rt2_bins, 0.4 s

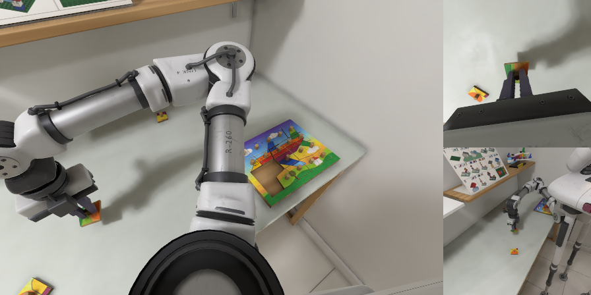R 467 262 70, 0 0 -100, 45 -89 0, 11. Base. Camera 245 -14 506, 62 -11 -77, -18 -98 0

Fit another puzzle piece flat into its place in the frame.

0 155 71 129 127 127 185 255 128 128 128
